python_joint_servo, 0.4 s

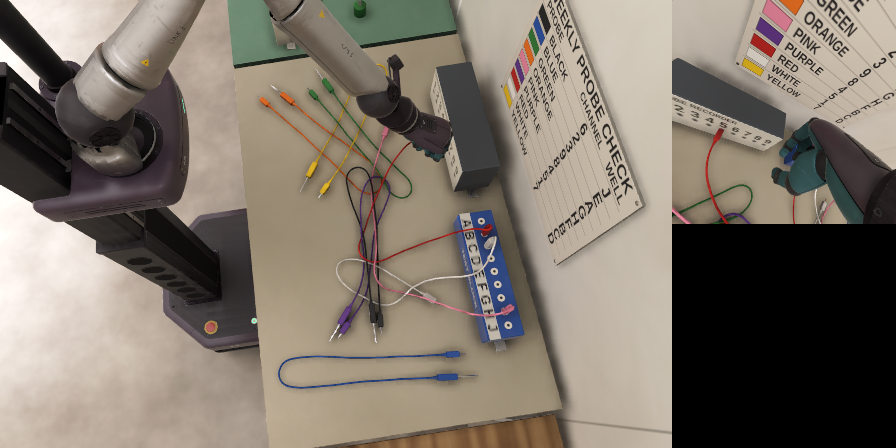R joints -18 56 -23 95 -53 -7 78, 640 -5 191, 0 0 -100, 97 -23 0, 9, tips 15 30 124, 15 64 125, 6 44 74, -10 41 66, -22 39 59. Torso joints 929. Base. Camera 422 -491 1168, 0 33 -94, 99 -14 -5
arm.servo_j([-0.315, 0.974, -0.410, 1.662, -0.920, -0.115, 1.366])
arm.gripper.move(0.009)
arm.move_thumb(0.015, 0.030, 0.124)
arm.move_index(0.015, 0.064, 0.125)
arm.move_middle(0.006, 0.044, 0.074)
arm.move_ring(-0.010, 0.041, 0.066)
arm.move_little(-0.022, 0.039, 0.059)
torso.move(0.929)
base.move(0.000, 0.000, 0.000)

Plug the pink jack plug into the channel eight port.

arm.servo_j([-0.427, 1.175, -0.456, 1.869, -0.381, -0.727, 1.405])
arm.move_middle(0.006, 0.043, 0.075)
arm.move_ring(-0.010, 0.041, 0.065)
arm.move_little(-0.021, 0.039, 0.059)
torso.move(0.930)
